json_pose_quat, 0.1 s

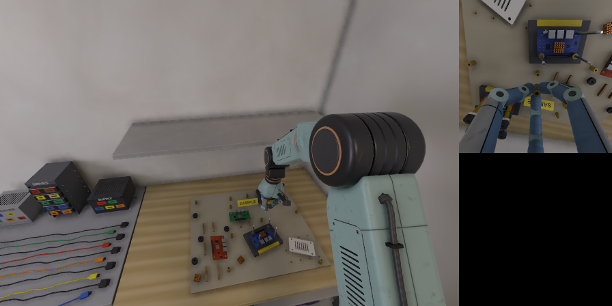R 515 -43 132, 1 0 -100, 26 97 0, 8, tips 0 -10 146, 12 7 146, -11 7 146. Base. Camera 56 195 734, 81 -14 -56, -17 -99 0
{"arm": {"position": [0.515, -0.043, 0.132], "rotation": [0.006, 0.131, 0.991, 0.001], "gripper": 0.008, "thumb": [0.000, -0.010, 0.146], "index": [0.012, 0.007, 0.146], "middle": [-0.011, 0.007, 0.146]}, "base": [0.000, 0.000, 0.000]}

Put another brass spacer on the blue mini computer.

{"arm": {"position": [0.490, -0.046, 0.142], "rotation": [0.002, 0.058, 0.998, 0.002], "gripper": 0.000, "thumb": [0.000, -0.006, 0.144], "index": [0.006, 0.004, 0.144], "middle": [-0.006, 0.005, 0.144]}}
